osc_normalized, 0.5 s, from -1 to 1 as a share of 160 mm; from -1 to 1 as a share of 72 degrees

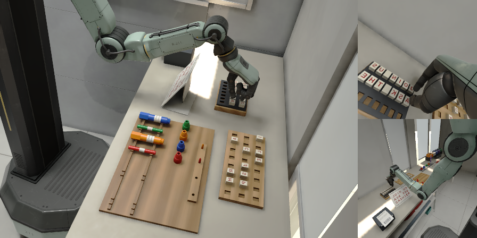R 689 128 76, -2 0 -100, 99 12 -2, 3, tips 19 40 149, 21 72 150, 8 52 90, -13 48 79. Base. Camera 767 -869 805, -20 72 -67, 93 36 11

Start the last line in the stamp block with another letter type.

[0.050, -0.103, 0.055, 0.000, 0.000, 0.000, 0.86, -0.001, -0.028, -0.002, -0.005, 0.028, -0.003, 0.000, 0.000, 0.000, 0.000, 0.000, 0.000, 0.000, 0.000, 0.000]
